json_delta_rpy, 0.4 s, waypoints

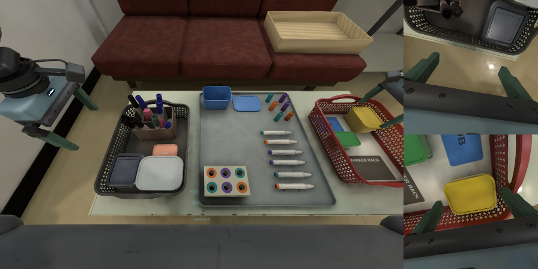R 625 -626 86, -2 -1 -100, 100 2 -2, 106. L 501 302 185, 0 0 -100, -100 -1 0, 110. Base. Head 0 60. Camera 310 0 466, 50 0 -87, 0 -100 0

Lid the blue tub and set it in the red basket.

{"right": {"position": {"x": 24.0, "y": 87.2, "z": 28.8}, "rotation": {"roll": 0.0, "pitch": -0.1, "yaw": -0.4}, "grip": 0.57}, "left": {"position": {"x": 0.1, "y": 0.0, "z": 0.2}}, "base": {"forward": 0.0, "left": 0.1, "turn_left": 0.0}, "head": {"pan": -0.1, "tilt": 0.0}}
